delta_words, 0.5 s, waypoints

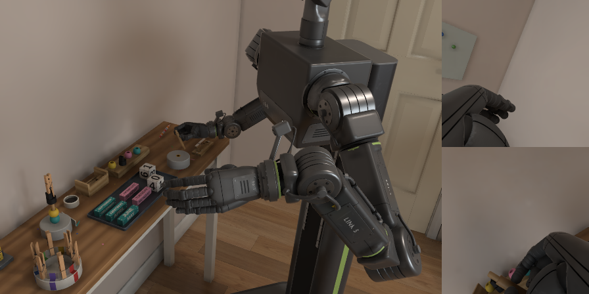R -118 738 1361, -66 15 -73, -74 0 67, 1, tips 15 28 90, 15 47 92, 5 37 58, -8 34 52, -18 33 47. L -31 402 595, -75 37 54, 63 17 76, 81, tips 13 10 103, 18 -89 104, 3 -89 105, -11 -90 102, -24 -88 86. Base. Camera 853, 2 49 87, 100 -5 0

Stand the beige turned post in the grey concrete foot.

R up 2 away 1 tipnear 11 cw 10 tipleft 13 close 1t500503499i500498499m500500500r500500500l500500500 L right 0 B500500500
